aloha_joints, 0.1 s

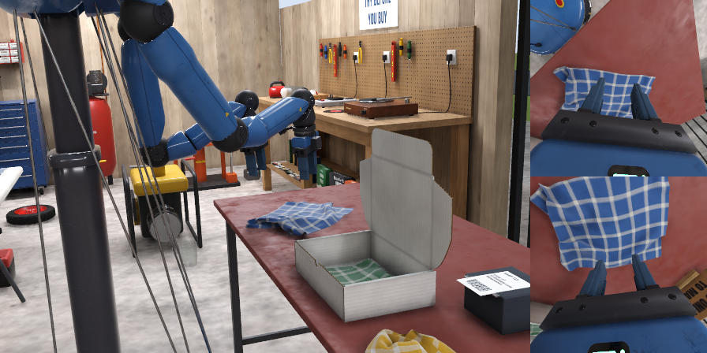R joints -34 32 74 1 -99 80, 544 115 151, 9 7 -99, 71 70 11, 47. L joints 1 -3 123 -5 -113 -48, 416 246 150, 12 8 -99, 70 70 14, 47. Torso joints 725. Base. Camera -8 -1470 527, 25 94 -22, 96 -26 -5
[0.011, -0.055, 2.152, -0.094, -1.975, -0.842, 0.50, -0.599, 0.562, 1.286, 0.022, -1.730, 1.398, 0.50, 0.725, 0.000, 0.000, 0.000]

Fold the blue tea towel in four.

[0.010, -0.055, 2.154, -0.095, -1.976, -0.841, 0.50, -0.598, 0.560, 1.289, 0.022, -1.731, 1.398, 0.50, 0.725, 0.000, -0.002, 0.000]
